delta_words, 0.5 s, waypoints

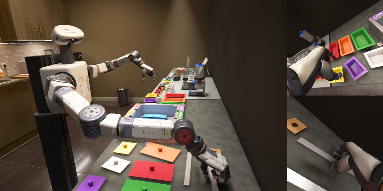R 221 487 555, 0 100 0, 98 0 -20, 20, tips 15 28 124, 24 64 125, 6 63 125, -10 40 66, -21 39 60. L 24 290 1446, 0 100 0, -100 0 0, 38, tips 15 -11 125, 15 -83 126, 6 -44 74, -10 -40 66, -22 -39 60. Base. Camera 1282, -2 27 96, 100 6 0

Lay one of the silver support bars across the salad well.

R right 0 close 17t500507498i499495499m500494498l500500500 L right 0 close 1t500500500i500500500m500500500r500500500l501500499 B500500500
